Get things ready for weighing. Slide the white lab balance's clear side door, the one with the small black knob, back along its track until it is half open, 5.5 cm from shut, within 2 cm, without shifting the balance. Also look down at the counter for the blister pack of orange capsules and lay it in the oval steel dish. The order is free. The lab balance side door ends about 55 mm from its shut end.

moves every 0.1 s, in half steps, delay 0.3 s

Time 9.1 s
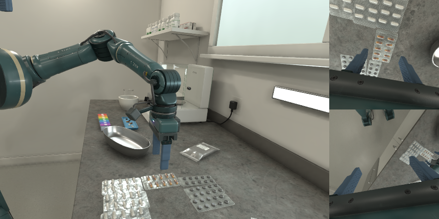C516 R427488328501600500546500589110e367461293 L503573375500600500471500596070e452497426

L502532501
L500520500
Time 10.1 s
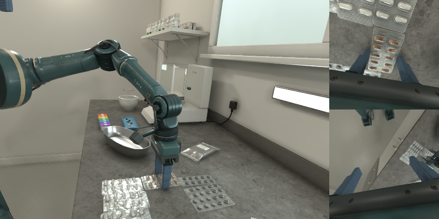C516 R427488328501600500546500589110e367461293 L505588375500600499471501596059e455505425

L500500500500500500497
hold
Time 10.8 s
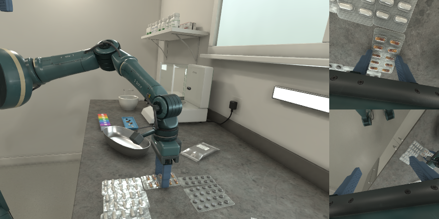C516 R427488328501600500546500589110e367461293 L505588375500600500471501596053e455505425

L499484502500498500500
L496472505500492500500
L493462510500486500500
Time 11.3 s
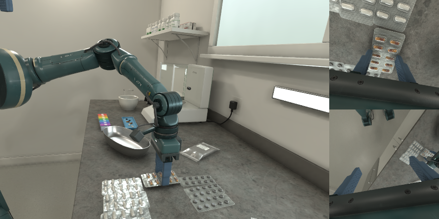C516 R427488328501600500546500589110e367461293 L505586376500600499470501595053e455504425

L483456523500466500500
L482458525500462500500
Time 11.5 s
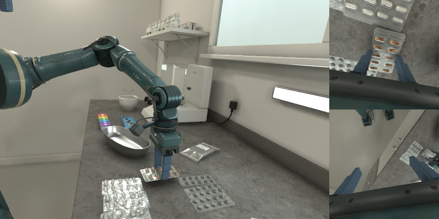C516 R427488328501600500546500589110e367461293 L504582377500600499466501594053e454502427

L481464527500462500500
L480472528500462500500
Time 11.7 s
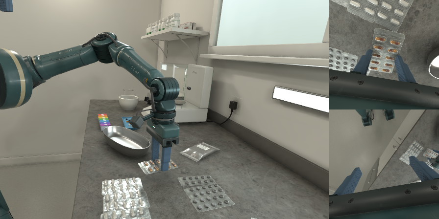C516 R427488328501600500546500589110e367461293 L502576379501600499453501588053e452499429

L477484531500462500500
L475492535502464501500
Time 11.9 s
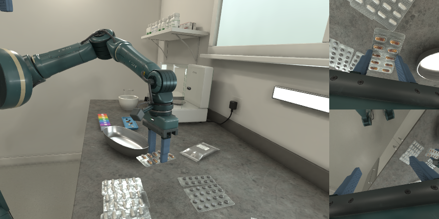C516 R427488328501600500546500589110e367461293 L500572382501600500441501580053e450496432

L475496535500464500500
L475496535500462500500
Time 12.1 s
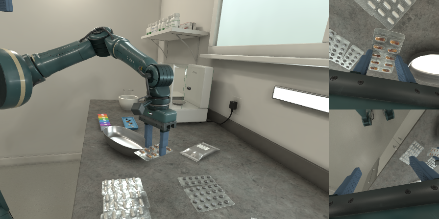C516 R427488328501600500546500589110e367461293 L498569385501600500430501571053e447494436

L475496535499462502500e478504538
L475498535499462502500
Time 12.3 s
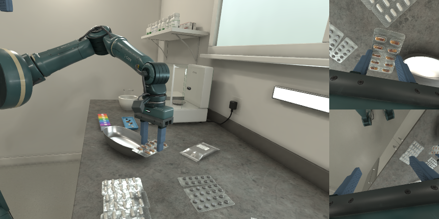C516 R427488328501600500546500589110e367461293 L495569389501600500421501561053e445493439

L475498535500464500500
L473498534500464500500
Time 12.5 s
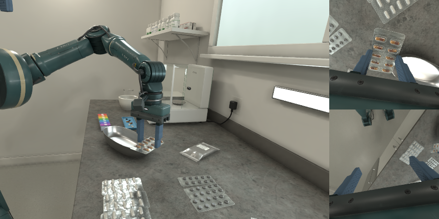C516 R427488328501600500546500589110e367461293 L493568393501600500413501549053e442492443

L473496534502464501500
L475498535502462501500
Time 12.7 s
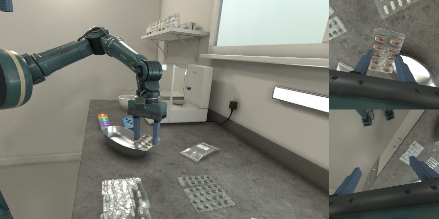C516 R427488328501600500546500589110e367461293 L491568396501600500408501539053e440493448

L474498537500462500500
L474498537500464500500
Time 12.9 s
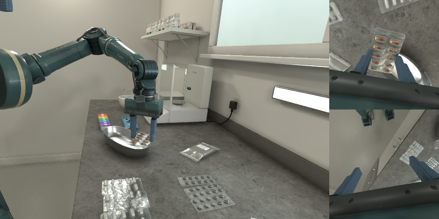C516 R427488328501600500546500589110e367461293 L487568400501600500403501523053e437493452

L475496535500462500500
L475496535500462500500
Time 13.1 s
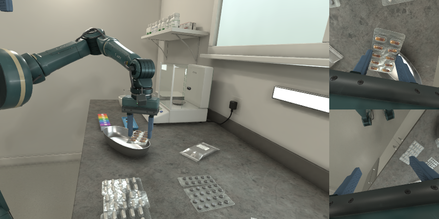C516 R427488328501600500546500589110e367461293 L484567404501600500400501509053e434494455

L475498535500462500500
L475498535502464501500
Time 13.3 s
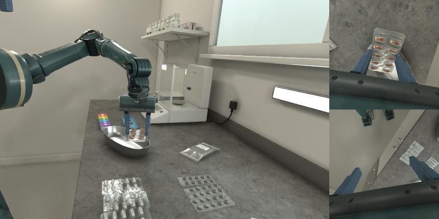C516 R427488328501600500546500589110e367461293 L482567408501600500400501495053e431495460

L472498536501464503500
L474496537500464500500
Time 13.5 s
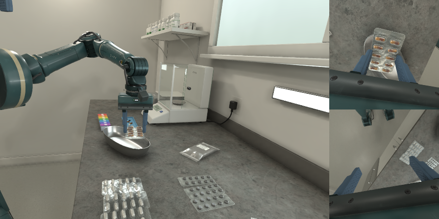C516 R427488328501600500546500589110e367461293 L479567412501600500402501481053e428497463

L475496535500462500500
L475496535500462500500e463488514
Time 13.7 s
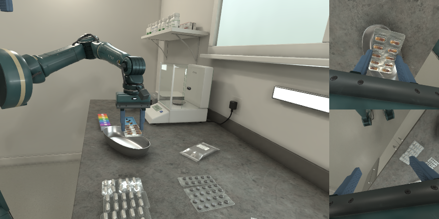C516 R427488328501600500546500589110e367461293 L477566416501600500405501468053e425499467

L476498533502466501500
L478496527502470501500
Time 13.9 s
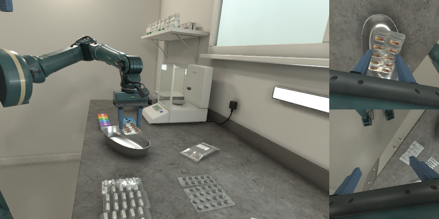C516 R427488328501600500546500589110e367461293 L474566420501600500411501455053e421501470

L484498519500478500500
L491498514500486500500
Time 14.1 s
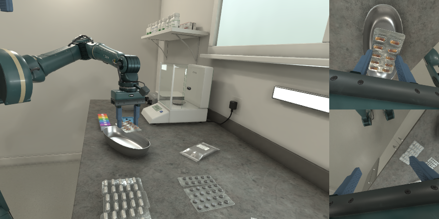C516 R427488328501600500546500589110e367461293 L471566423501600500418501443053e417500472

L497498507
L499500502
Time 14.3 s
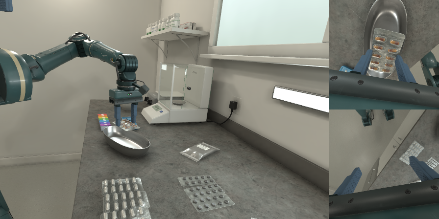C516 R427488328501600500546500589110e367461293 L469566426500600500425501434053e413498473

hold
hold
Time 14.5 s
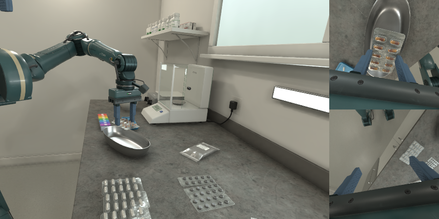C516 R427488328501600500546500589110e367461293 L468566427501600500427500432053e411497473

L500510500
L502524501
L504544502
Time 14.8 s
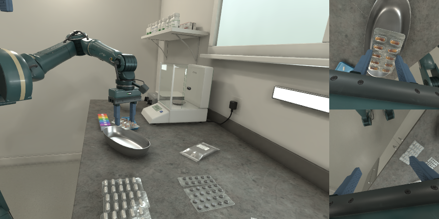C516 R427488328501600500546500589110e367461293 L468566427500600500427501431053e411496473

L504558502
L502564501
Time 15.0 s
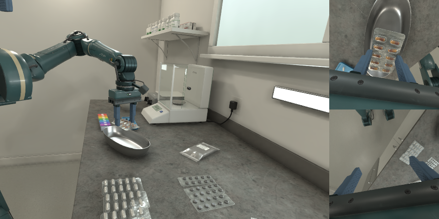C516 R427488328501600500546500589110e367461293 L468567427500600500427501432053e411497473

L500564500
L500552500
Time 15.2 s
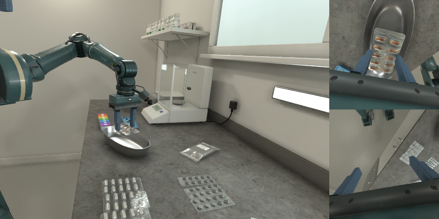C516 R427488328501600500546500589110e367461293 L469572427500600500427500432053e412498473

L500538500
L502524501500498500500
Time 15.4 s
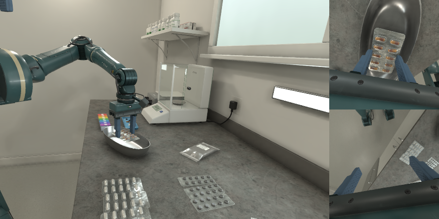C516 R427488328501600500546500589110e367461293 L469579427500600500427500432053e414501474

L500514500500498500508
L500506500500500500500
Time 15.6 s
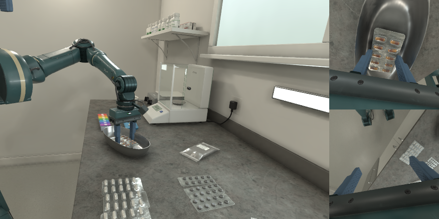C516 R427488328501600500546500589110e367461293 L469584427500600500427500432053e416503474

hold
hold
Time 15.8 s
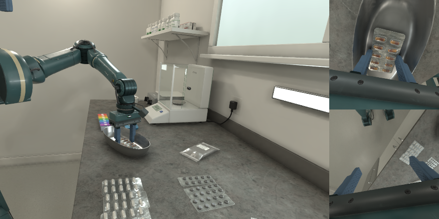C516 R427488328501600500546500589110e367461293 L469586427500600500427500431053e417505474

hold
hold
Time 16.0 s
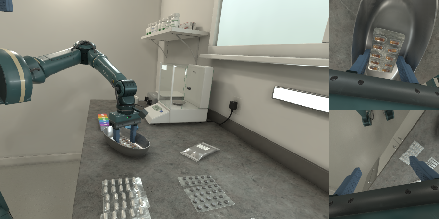C516 R427488328501600500546500589110e367461293 L469587427500600500428500431061e417505474

L500488500
L500474500
L500454500
L501434498500500500505
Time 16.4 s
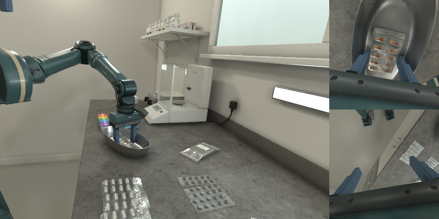C516 R427488328501600500546500589110e367461293 L469587427500600500427500431061e417505474

L501418498
L500410500499500502511
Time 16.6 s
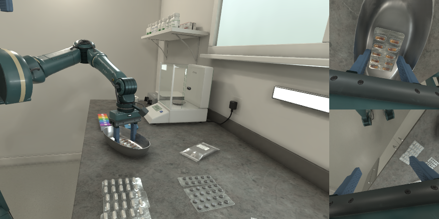C516 R427488328501600500546500589110e367461293 L469585427500600500428500431061e416504474

L500406500
L500408500500500500506
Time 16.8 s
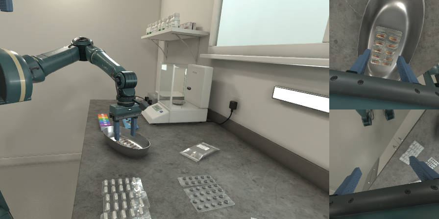C516 R427488328501600500546500589110e367461293 L469578427500600500427500431065e414501474

L498428499
L498456499
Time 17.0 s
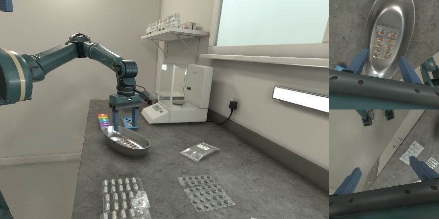C516 R427488328501600500546500589110e367461293 L469571427500600500428500431070e412498473

L500480500
L502494501
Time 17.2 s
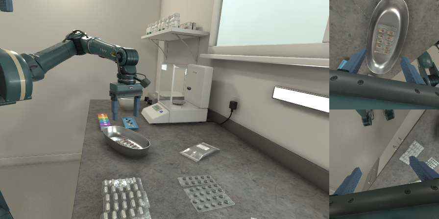C516 R427488328501600500546500589110e367461293 L469558427500600500427500431080e410495473

hold
hold
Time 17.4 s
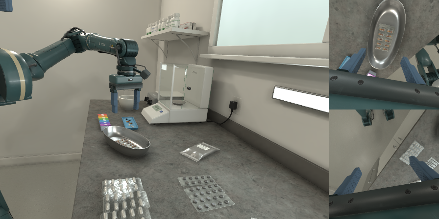C516 R427488328501600500546500589110e367461293 L469553427500600500427500431080e409494472

hold
hold
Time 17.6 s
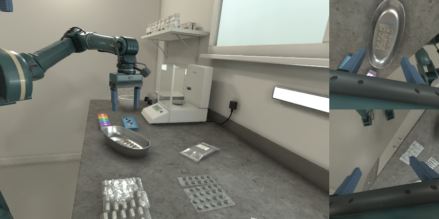C516 R427488328501600500546500589110e367461293 L469552427500600500427500431080e409493472

hold
hold
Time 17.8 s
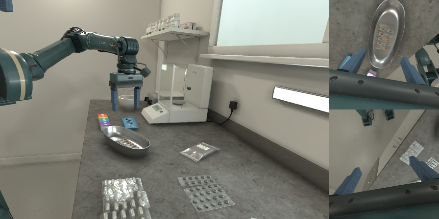C516 R427488328501600500546500589110e367461293 L469552427500600500427500431080e409493472

hold
hold
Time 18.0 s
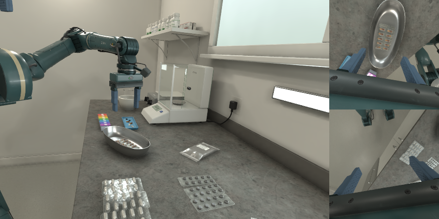C516 R427488328501600500546500589110e367461293 L469552427500600500427500431080e409493472

hold
hold
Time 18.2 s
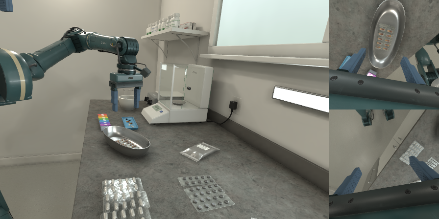C516 R427488328501600500546500589110e367461293 L469552427500600500427500431080e409493472

done
